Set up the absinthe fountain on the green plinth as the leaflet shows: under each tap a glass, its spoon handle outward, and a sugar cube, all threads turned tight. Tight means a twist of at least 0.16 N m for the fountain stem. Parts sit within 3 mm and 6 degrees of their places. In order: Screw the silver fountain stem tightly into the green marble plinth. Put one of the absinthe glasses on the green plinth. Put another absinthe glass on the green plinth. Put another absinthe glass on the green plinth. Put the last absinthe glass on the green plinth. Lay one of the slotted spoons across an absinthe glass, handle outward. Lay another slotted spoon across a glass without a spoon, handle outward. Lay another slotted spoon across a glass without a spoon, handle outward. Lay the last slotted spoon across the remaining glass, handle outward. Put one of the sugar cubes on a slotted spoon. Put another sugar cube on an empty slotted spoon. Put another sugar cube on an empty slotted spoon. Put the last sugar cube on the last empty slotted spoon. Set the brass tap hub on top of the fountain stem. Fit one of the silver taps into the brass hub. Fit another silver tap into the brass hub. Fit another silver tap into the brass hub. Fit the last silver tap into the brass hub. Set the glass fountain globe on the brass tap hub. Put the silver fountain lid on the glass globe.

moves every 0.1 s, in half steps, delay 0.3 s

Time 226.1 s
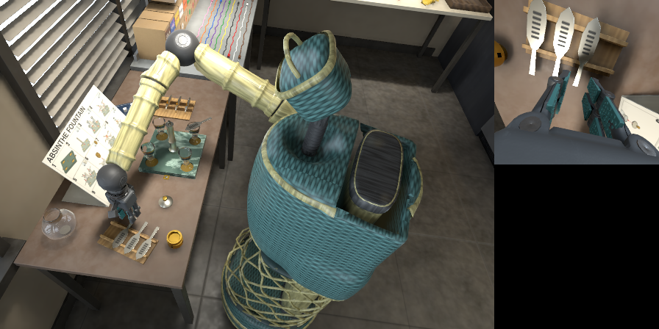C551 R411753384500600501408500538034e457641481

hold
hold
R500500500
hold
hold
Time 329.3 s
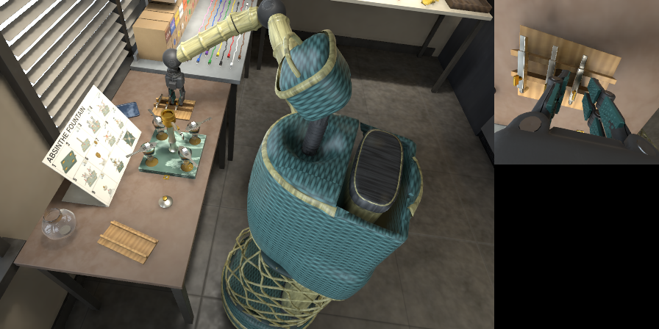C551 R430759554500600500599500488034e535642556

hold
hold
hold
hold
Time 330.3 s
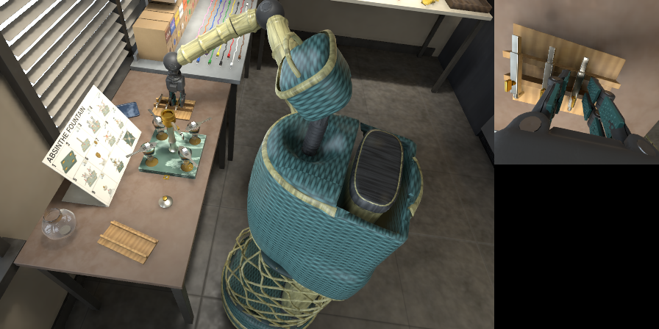C551 R430761554500600500599500488018e534642556

hold
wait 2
R499474497
R500448491500502500500
R498424472500506500500
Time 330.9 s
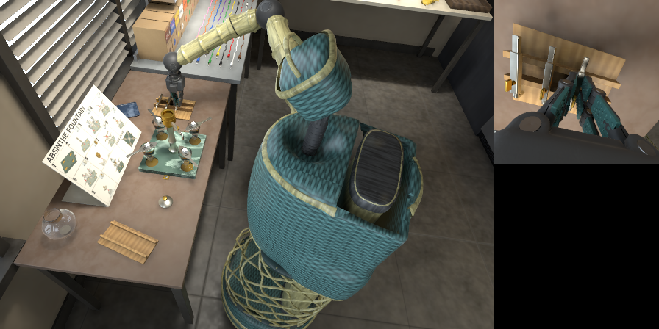C551 R430761554500600500599500488011e534642556

R496416451500510500500e513460488
R491420430500516500500e505454482
R490430419501520498500e492454476
R490434414499520497500e487452473
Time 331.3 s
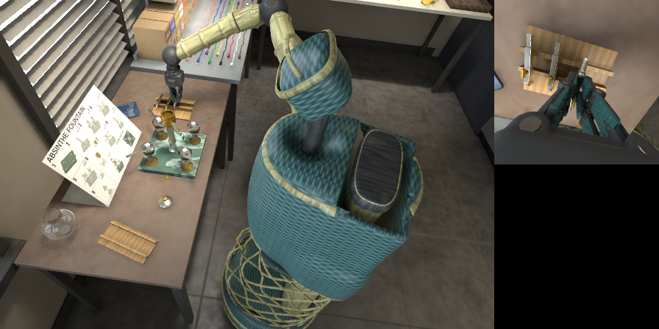C551 R430747548499600500599501484011e538635554

R491434412498520499500
R490436414498522499500
R490438414498520499500
R490436414500520500500
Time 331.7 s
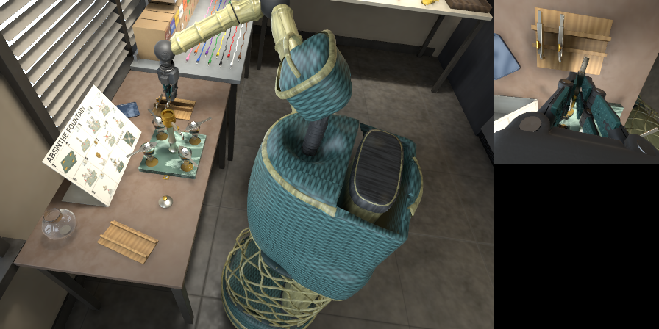C551 R428732530500600500595500470011e536624548

R491434412500520500500
R491434412498520499500
R490436414498520499500
R491438417498520499500
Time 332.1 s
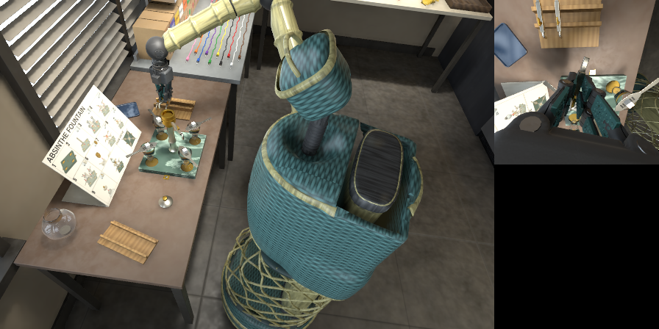C551 R425718512500600500589500455011e532613540

R490436414500522500500
R491436412500522500500e485456454
R491436412500520500500
R492438415498520499500
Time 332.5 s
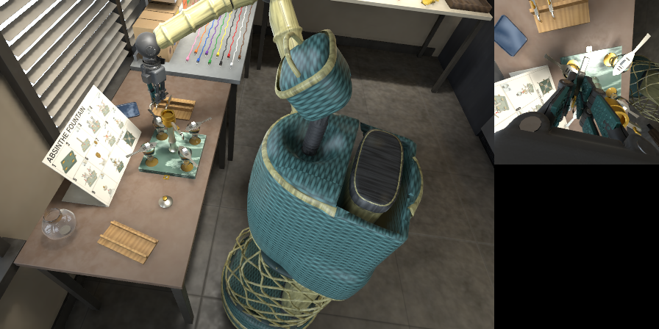C551 R423705493500600500581500441011e529602530

R490442414498520499500
R490470410500522500500
R491504412499520502500
R492552440497514501500
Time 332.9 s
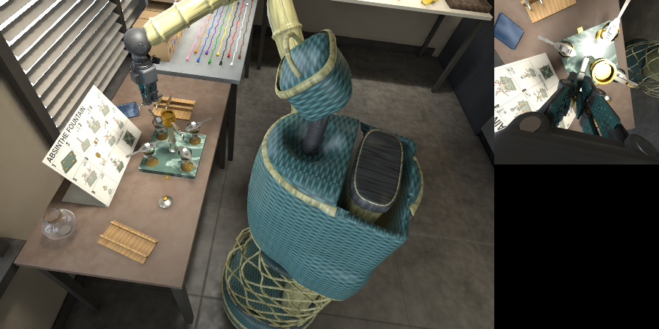C551 R421691474501600500571500429011e525593519

R496584473e458506472
R498592495498502499500e463500468
R501576498
R501552498e477502484
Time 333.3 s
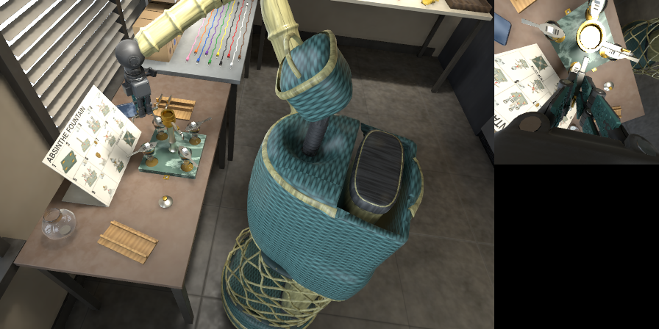C551 R419700461501600500563499422011e516590509

R500534500e485496481
R501516503e493496487
Re499498497
hold
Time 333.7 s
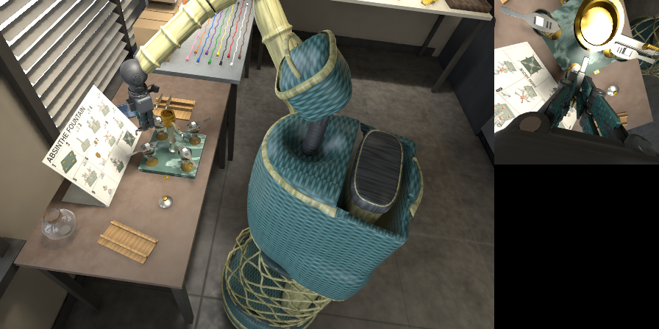C551 R419713461501600499563499422011e510590504

hold
hold
hold
R501500498
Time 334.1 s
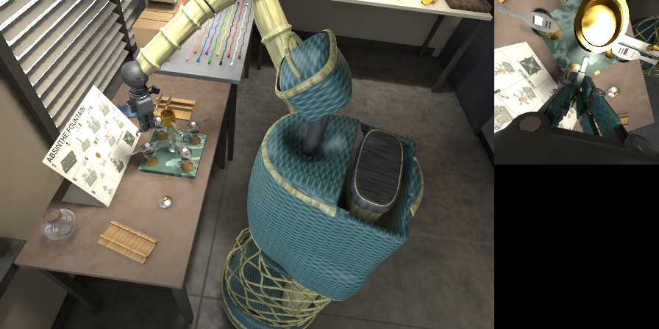C551 R419713461501600499563499422011e510590504

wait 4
R504498502502500501500
R504500504
R506500505
R508500506
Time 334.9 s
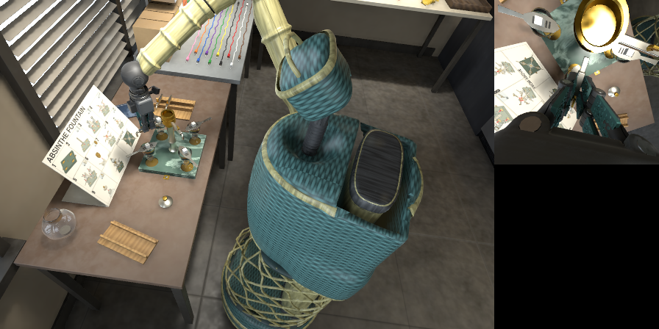C551 R419713461500600500563500422011e510589504

R508498506
R509498505
R509498505
R508500506
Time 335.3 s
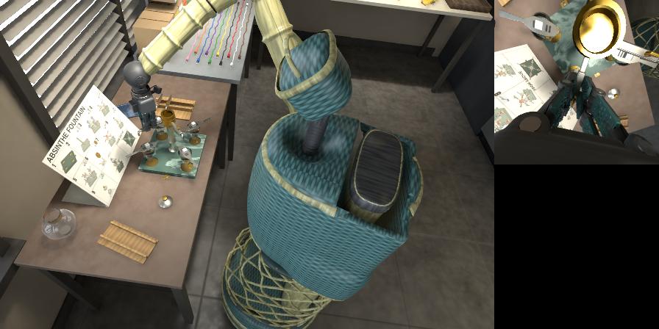C551 R421713463500600500563500422011e512589504

R506500505
R507498504
R509498505
R508500506
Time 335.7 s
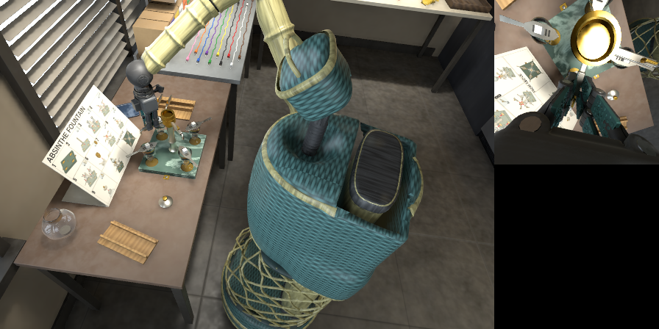C551 R423714464500600500563500422011e514589505

R508500506
R506500505
hold
hold
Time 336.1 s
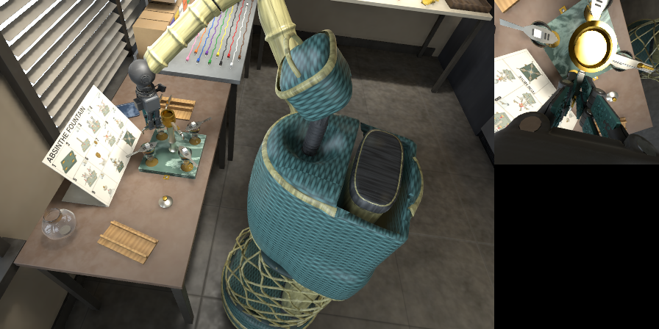C551 R424713465500600500563500422011e515588506

R500500500500500500523
hold
hold
hold
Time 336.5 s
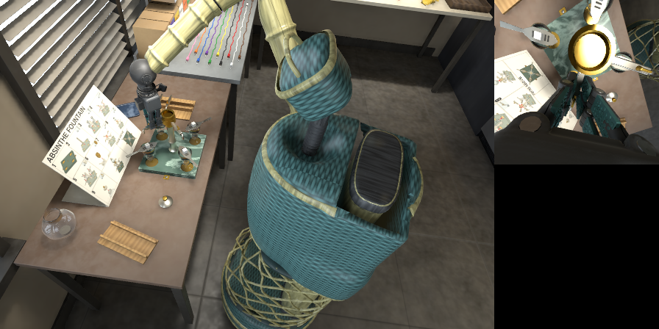C551 R425713466500600500563500422012e516588507

hold
hold
R501474498
R500446500
R502418505
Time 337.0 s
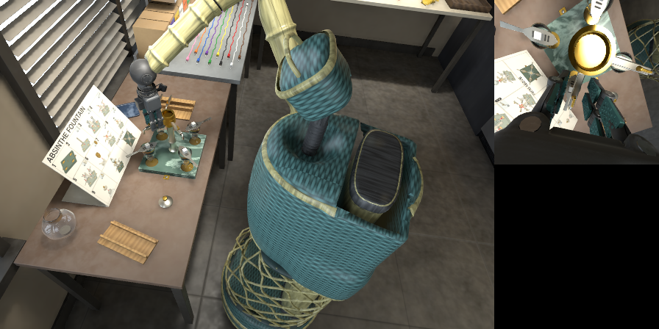C551 R425713466500600500563500422034e516588507

R499408515500496500500
R496436547500488500500
R492476579500480500500e527528556
R491520592501476498500e512546564
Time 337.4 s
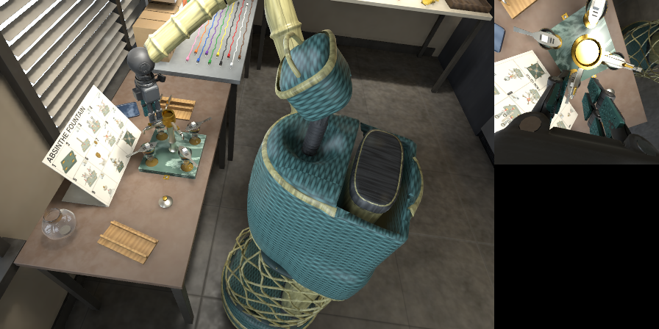C551 R425698467500600500564500423034e524584508

R491550592501476498500e501550559
R492560586500478500500
R493562584500478500500
R492564586502478501500
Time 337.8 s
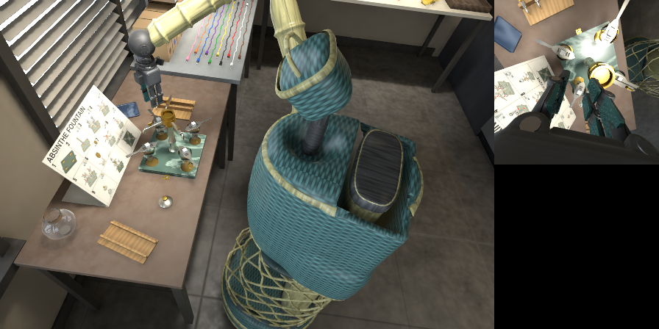C551 R423700486500600500575500434034e528593520

R492564586502478501500
R493562584502478501500
R493562584502478501500
R492564586500476500500
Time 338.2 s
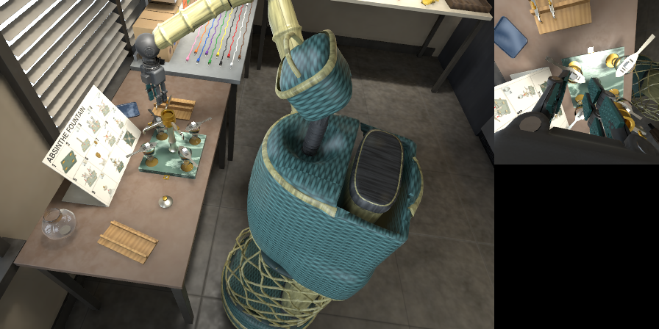C551 R422713504500600499585499448034e527604531

R492564586500476500500
R492562586502478501500
R492560583502478501500
R492560583502478501500
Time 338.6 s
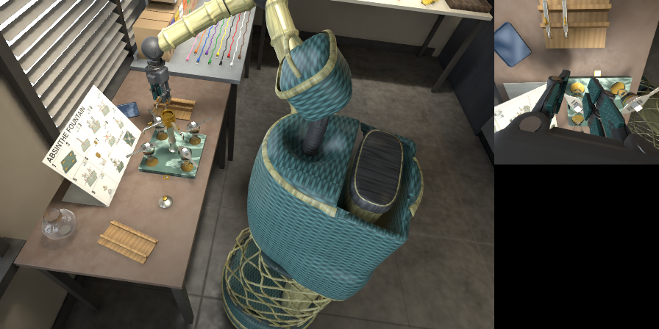C551 R421727523501600499593499464034e527616540

R492560581502480501500
R495552572502482501500
R495542558502484501500
R496530543502488501500
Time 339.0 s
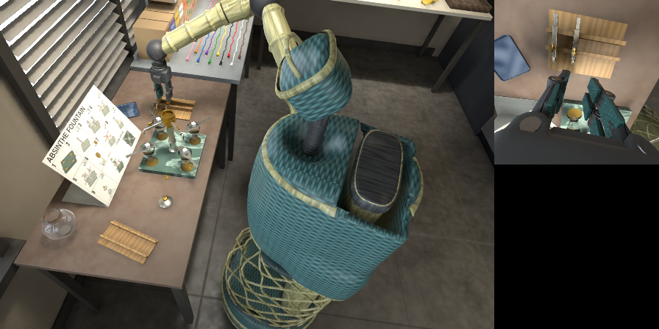C551 R419741542501600499598499479034e526628546

R497520528502492501500
hold
R499500502
hold
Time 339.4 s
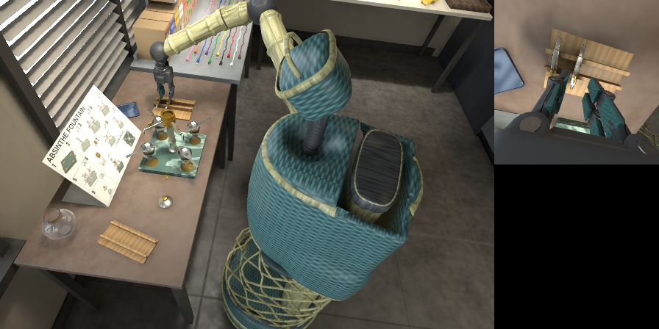C551 R418748552501600500599499489034e525635549

R501498498
hold
hold
hold
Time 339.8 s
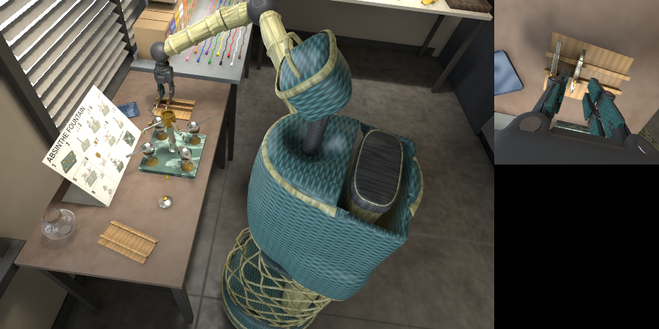C551 R418748552500600500599500489034e525635549

R498516504
R498536513
R497548514
R499548511
R500536504
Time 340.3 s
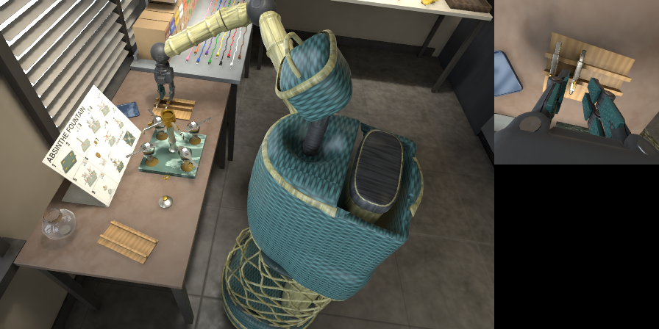C551 R418752553500600500599500489034e524637550

R500524500
R501510498
hold
hold
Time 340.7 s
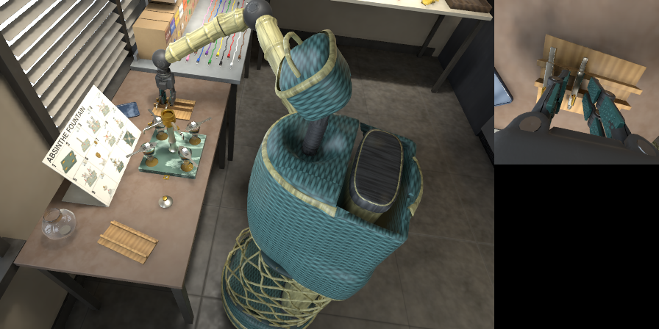C551 R418761555500600500599500489034e521641550

hold
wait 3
R498498499500500500466
hold
hold
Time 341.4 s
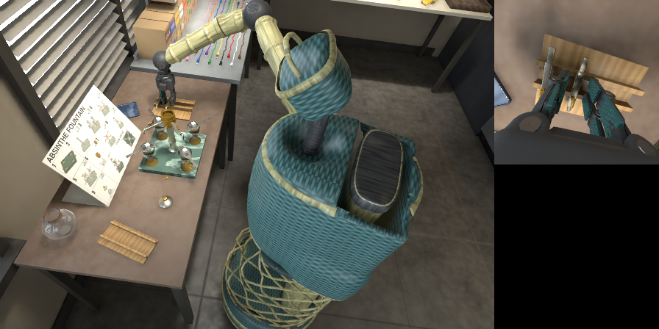C551 R418761555500600500599500489034e521641550

hold
hold
hold
hold
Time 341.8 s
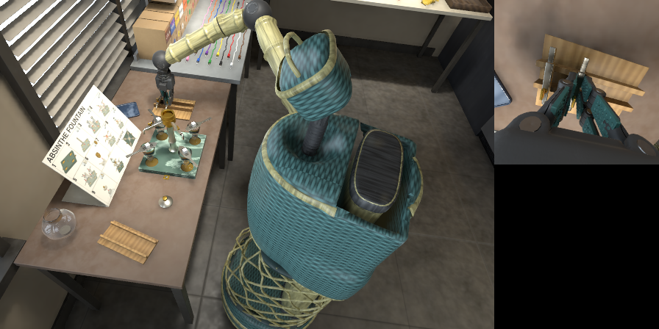C551 R418761555500600500599500489011e521641550

hold
R504476496500496500500
R512450490500490500500
R531432473500468500500
R553430457500444500500
R566436446500430500500
R573444440498422499500
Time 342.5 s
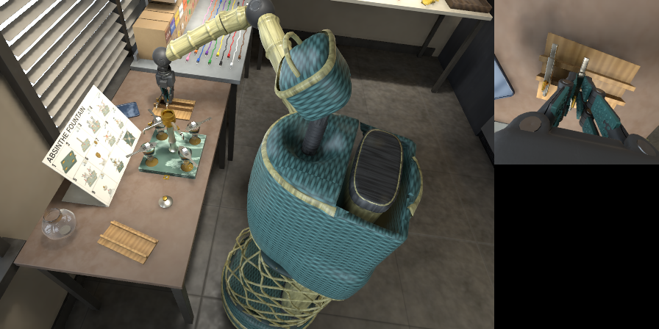C551 R421752553500600500600500500011e527637551

R573448436499418497500
R567446433501418498500
R561446428501416498500
R556446421499416497500
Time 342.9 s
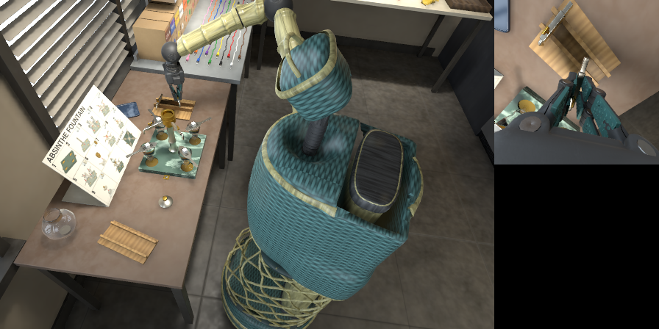C551 R436740540499600500584501554011e545632555

R545446415499416497500
R535446413499416497500
R526446408499416497500
R519446404498416499500
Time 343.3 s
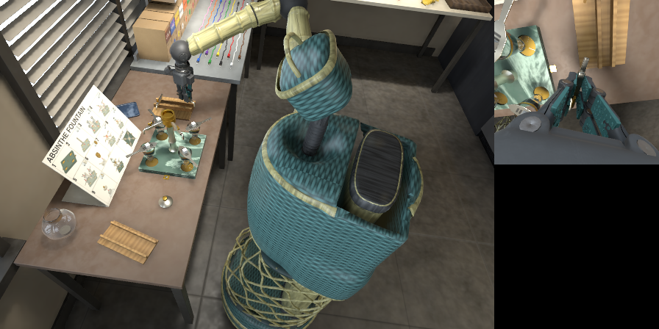C551 R448728524499600500537500593011e557630556

R515446404500418500500
R514450406500422500500e483484489
R509462415498432499500e478490491
R508478430498444499500
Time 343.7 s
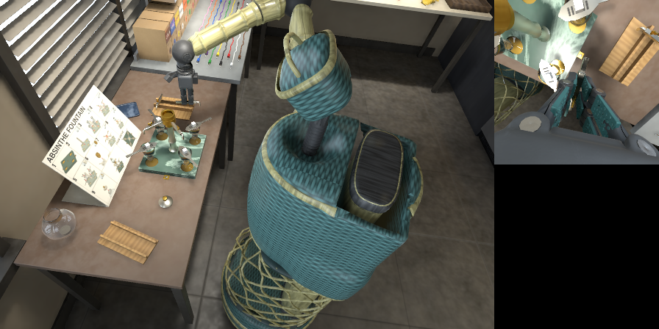C551 R452716504499600501476499597011e557626554

R504500457498464499500
R501516480498484499500
R500516496
hold
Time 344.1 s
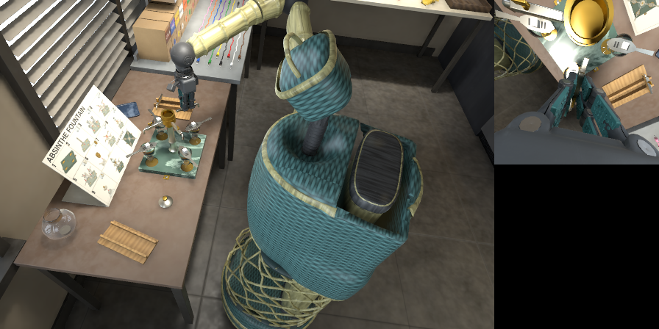C551 R454711490499600500439499579011e553624552

hold
hold
hold
hold
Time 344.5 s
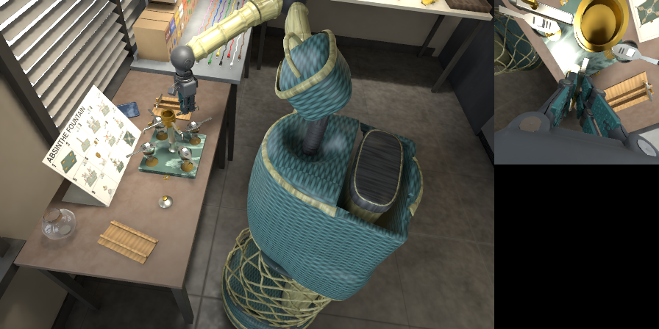C551 R454713489500600499438500578011e552625552

hold
R499500497
R496500496
R494500495
R493500492
R493498492
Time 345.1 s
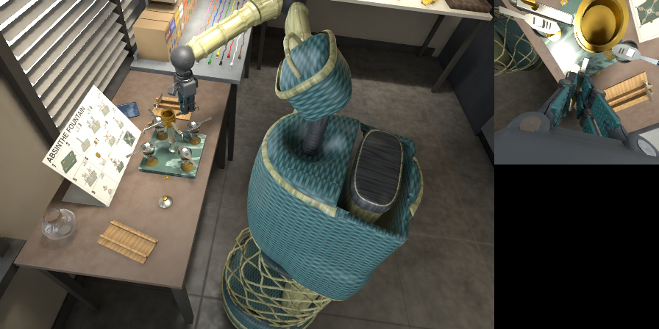C551 R454713489500600500438500578011e552624552

R493498492
R493500492
R490500493
R490500493
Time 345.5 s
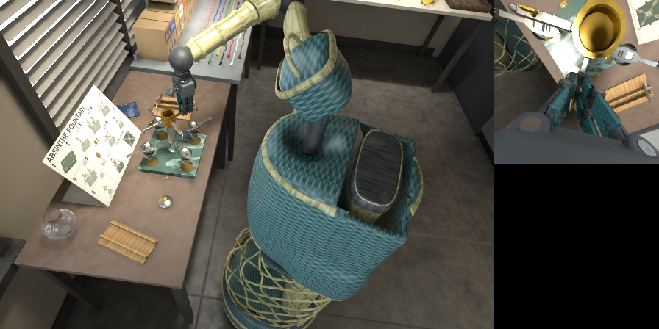C551 R452713488500600500438500578011e550624551

R504500502
hold
R505500503
hold
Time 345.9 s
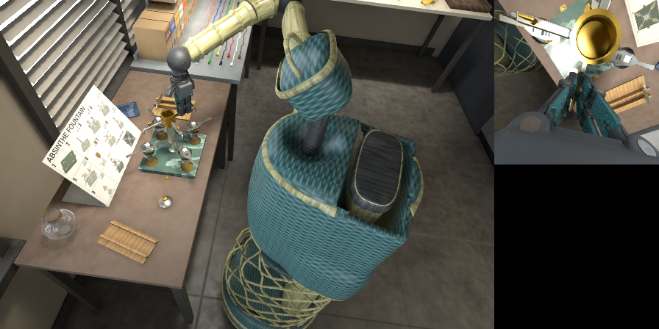C551 R451713487500600499438500578011e549623551

hold
hold
R504500504
R508500506
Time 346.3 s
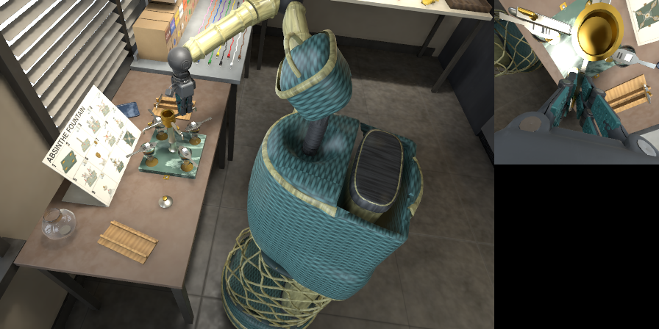C551 R452713487500600499438500578011e549623551

hold
hold
hold
R500500500
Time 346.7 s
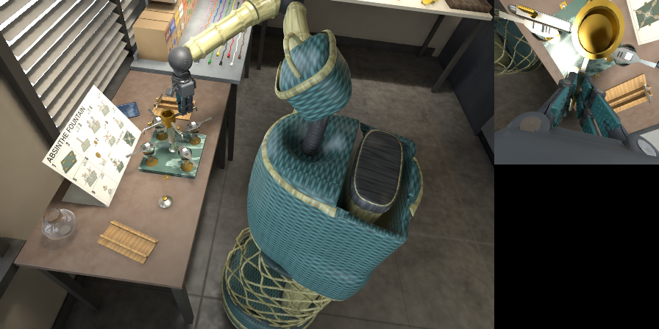C551 R453713488500600499438500578011e550624552

hold
hold
hold
hold
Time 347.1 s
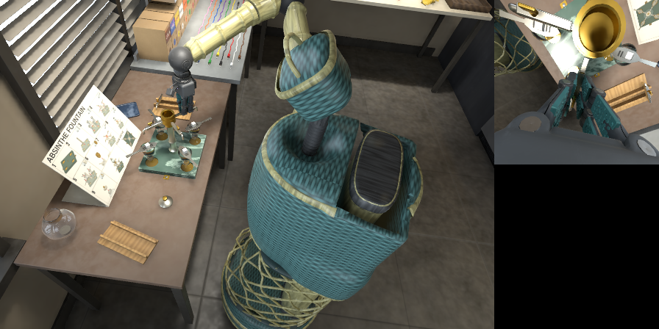C551 R453713488500600500438500578011e550624552

R497498496
R496496496503498499500
R494498495
R493498492500500500500
R493498492
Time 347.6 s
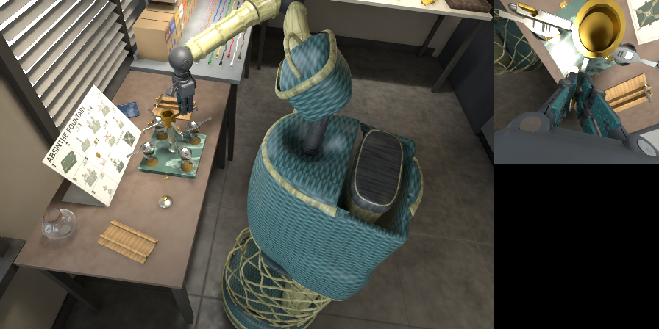C551 R453713488500600500437500578011e550623551

R492500494
R492500494
R493498492
R493498492
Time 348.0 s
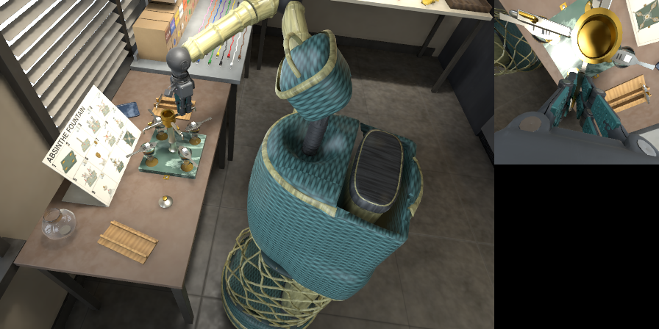C551 R451713487500600500437500578011e547622550

R492498494
R492500494
R494500495
hold
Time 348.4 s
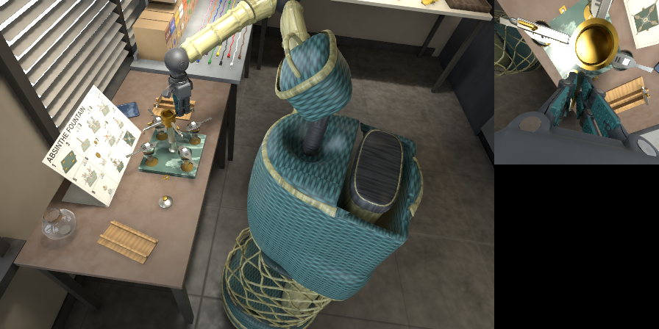C551 R449713485500600500437500578011e545622549

R499498497
hold
hold
R501500498500500500523
hold
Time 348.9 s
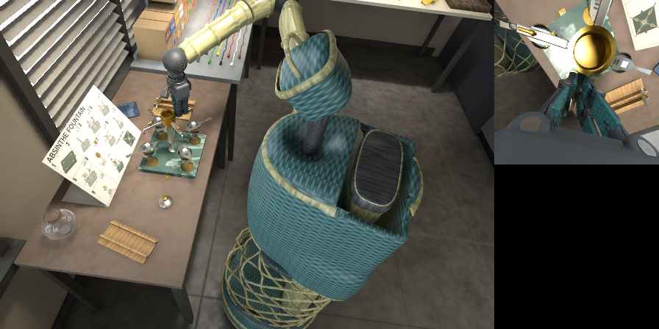C551 R448713485500600500437500578011e544621549

hold
hold
hold
hold
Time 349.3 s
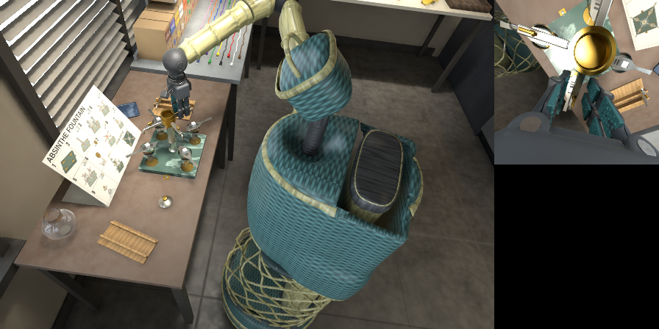C551 R449713484500600500437500578034e544621549

R500472500
R497442501500502500500
R494416508500510500500
R486412522500522500500
R468448549500548500500
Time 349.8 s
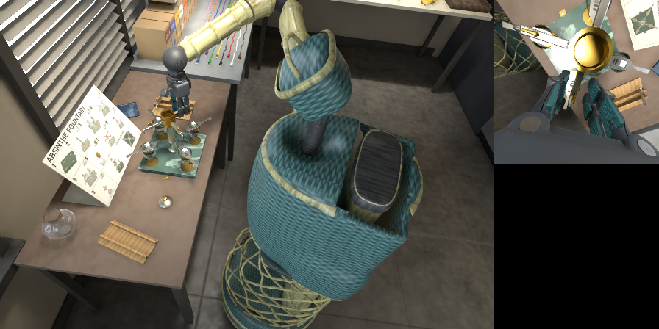C551 R448707485500600500438500578034e546619548

R453500575500572500500
R447542583500578500500
R449560579500576500500
R453566575500574500500
